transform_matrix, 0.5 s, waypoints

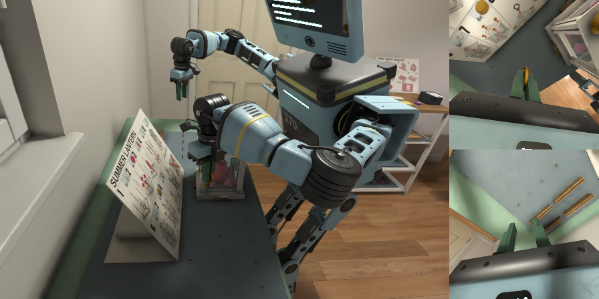R 478 -365 1092, 0 0 -100, 68 73 0, 33. L 495 180 1052, 0 0 -100, -90 -43 0, 6. Base. Camera 668 771 1514, -30 -81 -51, -95 30 8
right matrix: -0.730 0.684 0.004 0.478 0.684 0.730 -0.001 -0.365 -0.004 0.002 -1.000 1.092; gripper: 0.033
left matrix: 0.433 -0.901 0.000 0.495 -0.901 -0.433 0.000 0.180 0.000 0.000 -1.000 1.052; gripper: 0.006
base: 0.000 0.000 0.000

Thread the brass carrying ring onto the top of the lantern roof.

right matrix: -0.730 0.684 0.005 0.478 0.684 0.730 0.000 -0.365 -0.004 0.003 -1.000 1.092
left matrix: 0.723 -0.691 0.004 0.456 -0.691 -0.723 0.002 0.111 0.001 -0.004 -1.000 1.115; gripper: 0.000
